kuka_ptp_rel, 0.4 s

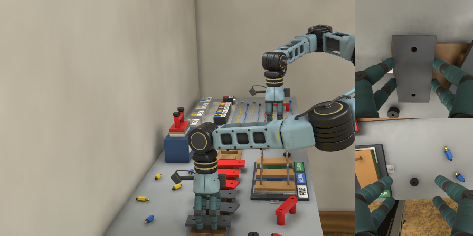R joints 108 65 -112 127 -87 81 -27, 385 -226 133, 0 0 -100, -4 -100 0, 61, tips 19 -38 131, 19 39 131, -19 38 131, -19 -39 131. L joints 66 50 -73 69 -104 83 -72, 551 368 30, 0 0 -100, 1 -100 0, 50, tips 19 33 131, 19 -33 131, -19 -33 131, -19 33 131. Torso joints 739. Base. Camera 366 1543 596, 20 -95 -24, -98 -19 -6

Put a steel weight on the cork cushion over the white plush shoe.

R: PTP_REL {A1 0.04, A2 0.17, A3 -0.01, A4 0.18, A5 -0.05, A6 0.02, A7 0.02}
L: PTP_REL {A1 0.92, A2 3.64, A3 0.71, A4 9.93, A5 0.59, A6 3.30, A7 6.06}
L: GRIP(34.7)
